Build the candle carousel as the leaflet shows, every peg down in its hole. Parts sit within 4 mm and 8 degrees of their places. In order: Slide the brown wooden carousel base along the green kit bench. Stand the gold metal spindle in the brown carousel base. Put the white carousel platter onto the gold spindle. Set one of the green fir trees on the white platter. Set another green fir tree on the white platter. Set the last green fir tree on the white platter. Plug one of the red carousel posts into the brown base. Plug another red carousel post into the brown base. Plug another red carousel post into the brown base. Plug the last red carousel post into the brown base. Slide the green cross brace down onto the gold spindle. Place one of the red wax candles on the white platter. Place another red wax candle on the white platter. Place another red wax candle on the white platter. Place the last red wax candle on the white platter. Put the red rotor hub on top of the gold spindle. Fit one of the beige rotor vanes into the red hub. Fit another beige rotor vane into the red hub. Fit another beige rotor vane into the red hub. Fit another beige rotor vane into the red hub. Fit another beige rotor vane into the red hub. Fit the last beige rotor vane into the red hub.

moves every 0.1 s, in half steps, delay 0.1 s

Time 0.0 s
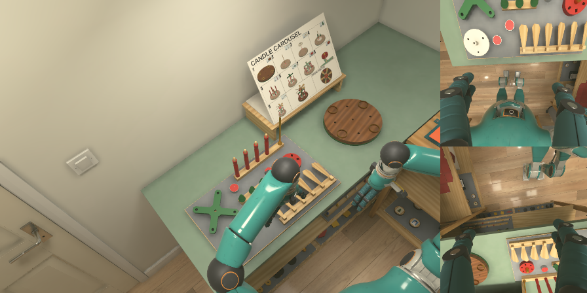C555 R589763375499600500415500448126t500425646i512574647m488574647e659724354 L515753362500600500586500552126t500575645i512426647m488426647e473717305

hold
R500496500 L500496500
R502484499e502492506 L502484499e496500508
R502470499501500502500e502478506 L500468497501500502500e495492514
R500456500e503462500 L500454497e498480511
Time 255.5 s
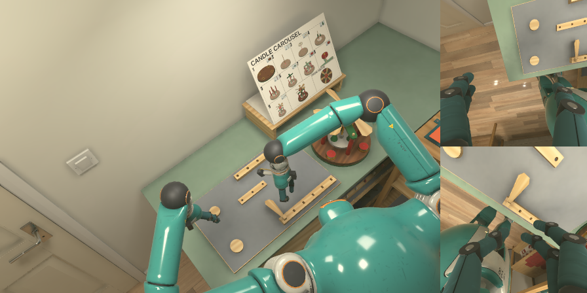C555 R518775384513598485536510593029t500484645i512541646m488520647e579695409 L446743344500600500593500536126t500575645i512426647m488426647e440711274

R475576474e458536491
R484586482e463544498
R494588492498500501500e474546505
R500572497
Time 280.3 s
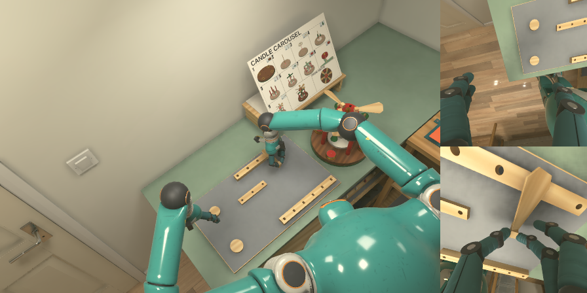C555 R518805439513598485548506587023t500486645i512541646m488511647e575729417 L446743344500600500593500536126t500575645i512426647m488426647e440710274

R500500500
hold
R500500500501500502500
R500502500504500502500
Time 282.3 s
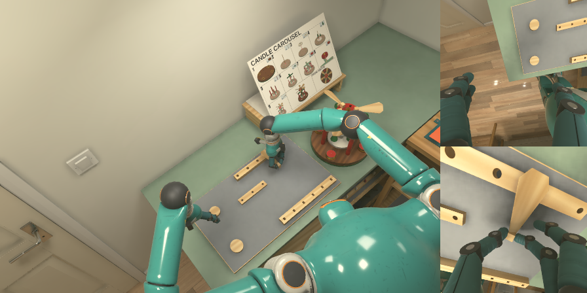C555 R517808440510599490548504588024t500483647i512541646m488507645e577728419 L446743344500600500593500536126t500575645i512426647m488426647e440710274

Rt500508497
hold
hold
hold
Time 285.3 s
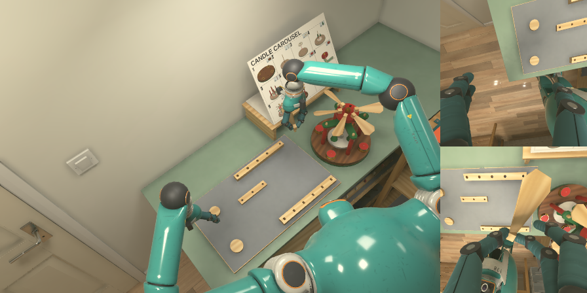C555 R537745444498599486581510557023t500484646i512541646m488507645e606691418 L446743344500600500593500536126t500575645i512426647m488426647e440711274

R589486548500534503500
R592494548500532503500
R591496547501532504500
R591496547501532504500e574500494
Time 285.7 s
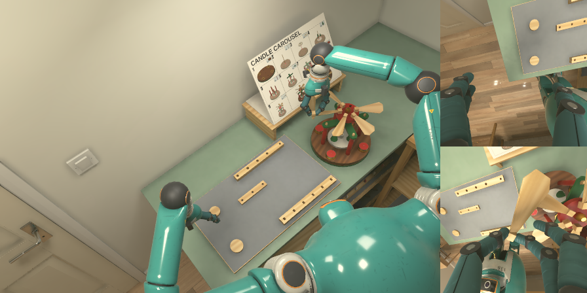C555 R556743454491599487593513534023t500485646i512541646m488507645e623691419 L446743344500600500593500536126t500575645i512426647m488426647e440711274

R589496548502530503500e564500492
R588496546502530503500e561504491
R591498547502532503500e560508492
R588502546501532504500e554510492
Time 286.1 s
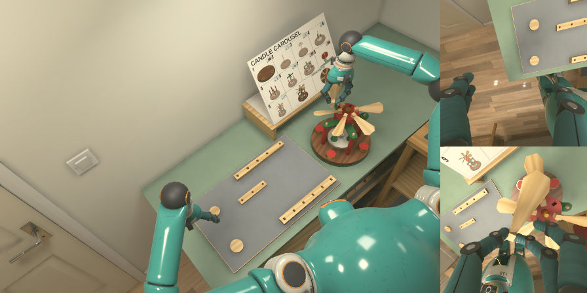C555 R575742464485598491598516512023t500485646i512541646m488507645e637692417 L446743344500600500593500536126t500575645i512426647m488426647e440710274

R579514541502530503500e548510491
R563526533501524502500
R541548521500514500500
R521558511
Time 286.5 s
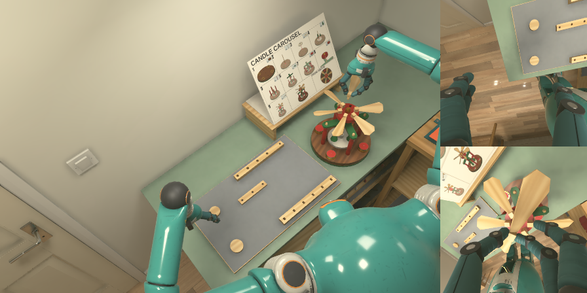C555 R591746472481598494598518492023t500485646i512541646m488507645e646695416 L446743344500600500593500536126t500575645i512426647m488426647e440711274

R508552504
R503536500501500502500
R499518498
hold
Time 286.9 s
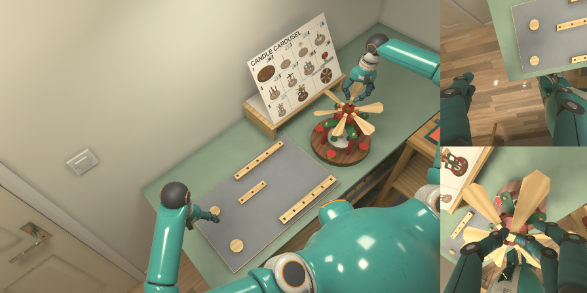C555 R593756473481598495598519492023t500485646i512541646m488507645e648698417 L446743344500600500593500536126t500575645i512426647m488426647e440711274

hold
hold
R501502502502500496500
R501504502502500493500
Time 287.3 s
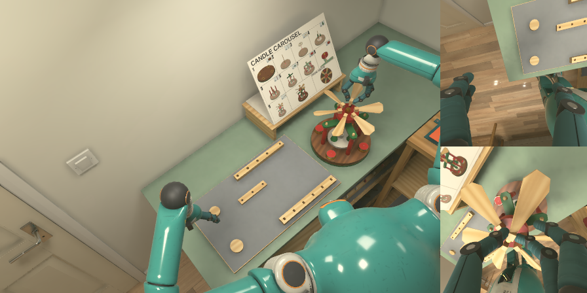C555 R593756473482598495598518492023t500485646i512541646m488507645e648698417 L446743344500600500593500536126t500575645i512426647m488426647e440711274

R498504501505500494500
R498502501504500495500
hold
hold
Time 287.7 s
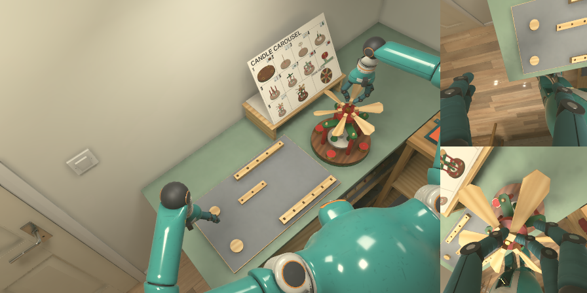C555 R593757473486599498599514492023t500485646i512541646m488507645e647697417 L446743344500600500593500536126t500575645i512426647m488426647e440711274

R503506500502498499500
R502512499
R502516499
R500516500
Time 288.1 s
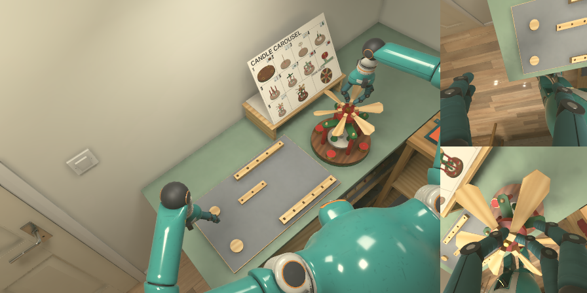C555 R593759473486599498599514493023t500485646i512541646m488507645e647698417 L446743344500600500593500536126t500575645i512426647m488426647e440711274

R503514500500504500500
R502514499500510500500
R503512498501514502500
R505508496501514502500
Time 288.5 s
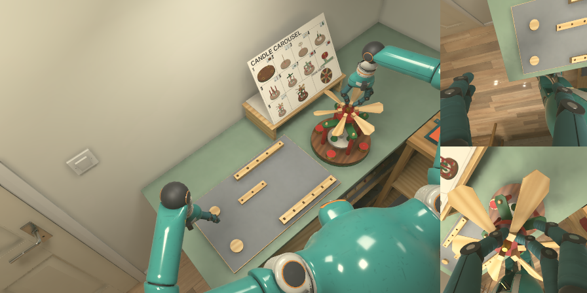C555 R593762473486599499598514487023t500485646i512541646m488507645e648699417 L446743344500600500593500536126t500575645i512426647m488426647e440711274

R503504498500510500500
hold
hold
R500500500
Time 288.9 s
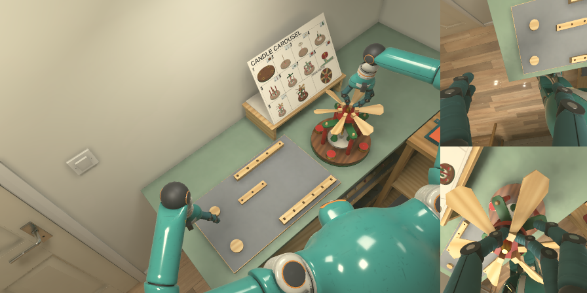C555 R594762473486599500597514483023t500485646i512541646m488507645e649699416 L446743344500600500593500536126t500575645i512426647m488426647e440711274

Rt500492500m500507500
Rt500491499m500506499
Rt500492498m500506499
Rt500496499m500505500
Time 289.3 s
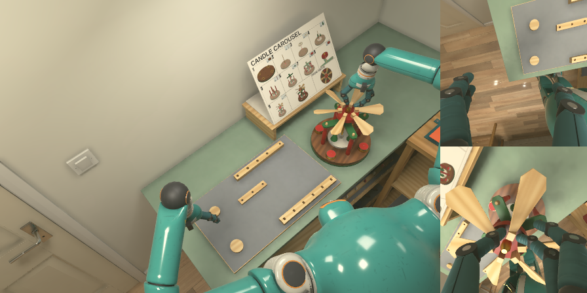C555 R594762473486599500598514483033t500477645i512541646m488513644e649699416 L446743344500600500593500536126t500575645i512426647m488426647e440711274

Rt500500501m500502501
Rt500502501
hold
hold
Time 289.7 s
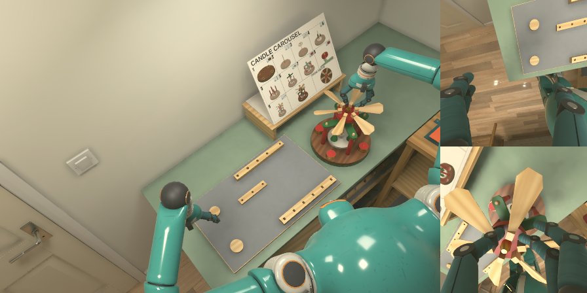C555 R594762473486599500598514483033t500478645i512541646m488515645e649699416 L446743344500600500593500536126t500575645i512426647m488426647e440711274

Rt500501500m500500501
Rt500501500
hold
Rt500501500
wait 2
R502498503
R504498505
R504500505
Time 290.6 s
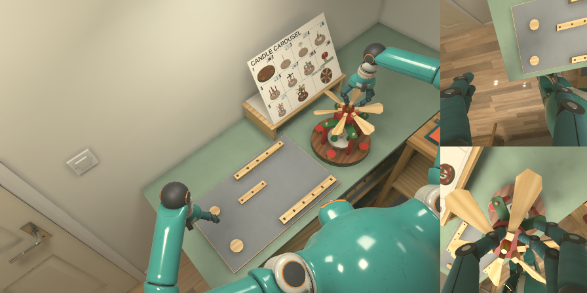C555 R594762473486599500598514483032t500479645i512541646m488515646e649699416 L446743344500600500593500536126t500575645i512426647m488426647e440711274

R502500503
R503500500
Re502496496
R502500499
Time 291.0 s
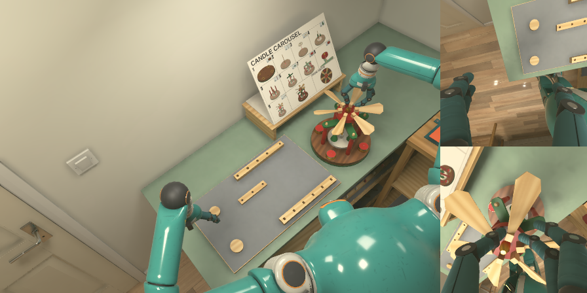C555 R595762474486599500597514483032t500479645i512541646m488515646e649699416 L446743344500600500593500536126t500575645i512426647m488426647e440711274

R502500499
hold
R503500500
hold
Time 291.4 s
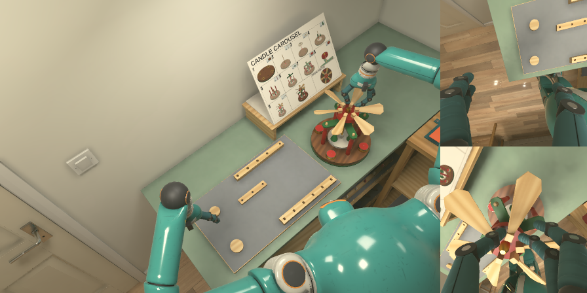C555 R595762473486599500598514483032t500479645i512541646m488515646e649698416 L446743344500600500593500536126t500575645i512426647m488426647e440711274

hold
hold
hold
hold
